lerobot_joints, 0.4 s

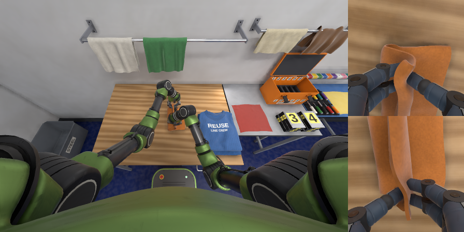R joints -22 2 105 34 -85 109, 483 -7 906, 18 0 -98, 4 -100 1, 2, tips 0 -10 144, 12 9 145, -12 9 145. L joints -16 31 66 35 -84 109, 634 3 906, 0 6 -100, 5 -100 -6, 0, tips 0 8 141, 12 -9 144, -12 -9 144. Torso joints 693. Base. Head 0 60. Camera 101 0 1681, 50 0 -87, 0 -100 0
{"right_j1.pos": -21.6, "right_j2.pos": 2.4, "right_j3.pos": 105.0, "right_j4.pos": 33.8, "right_j5.pos": -84.6, "right_j6.pos": 109.0, "right_grip.pos": 2, "right_thumb_x.pos": 0.0, "right_thumb_y.pos": -10.1, "right_thumb_z.pos": 143.6, "right_index_x.pos": 11.5, "right_index_y.pos": 9.1, "right_index_z.pos": 145.2, "right_middle_x.pos": -11.5, "right_middle_y.pos": 8.9, "right_middle_z.pos": 144.8, "left_j1.pos": -16.2, "left_j2.pos": 31.0, "left_j3.pos": 65.5, "left_j4.pos": 34.6, "left_j5.pos": -83.8, "left_j6.pos": 108.9, "left_grip.pos": 0, "left_thumb_x.pos": 0.0, "left_thumb_y.pos": 8.2, "left_thumb_z.pos": 141.3, "left_index_x.pos": 11.5, "left_index_y.pos": -9.4, "left_index_z.pos": 144.0, "left_middle_x.pos": -11.5, "left_middle_y.pos": -9.4, "left_middle_z.pos": 143.8, "t1.pos": 692.7, "forward.pos": 0.0, "left.pos": 0.0, "turn_left.pos": 0.0, "pan.pos": -0.1, "tilt.pos": 60.1}

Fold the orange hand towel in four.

{"right_j1.pos": -15.6, "right_j2.pos": 0.6, "right_j3.pos": 104.0, "right_j4.pos": 38.5, "right_j5.pos": -85.1, "right_j6.pos": 102.4, "right_grip.pos": 0, "right_thumb_x.pos": 0.0, "right_thumb_y.pos": 2.0, "right_thumb_z.pos": 137.6, "right_index_x.pos": 11.5, "right_index_y.pos": -0.6, "right_index_z.pos": 141.2, "right_middle_x.pos": -11.5, "right_middle_y.pos": 0.7, "right_middle_z.pos": 141.6, "left_j1.pos": -19.8, "left_j2.pos": 33.8, "left_j3.pos": 58.7, "left_j4.pos": 31.7, "left_j5.pos": -78.9, "left_j6.pos": 110.3, "left_grip.pos": 0, "left_thumb_x.pos": 0.0, "left_thumb_y.pos": -15.5, "left_thumb_z.pos": 126.5, "left_index_x.pos": 11.5, "left_index_y.pos": 10.4, "left_index_z.pos": 134.7, "left_middle_x.pos": -11.5, "left_middle_y.pos": 10.6, "left_middle_z.pos": 133.6, "t1.pos": 692.7, "forward.pos": 0.1, "left.pos": 0.0, "turn_left.pos": 0.0, "pan.pos": 0.0, "tilt.pos": 60.1}
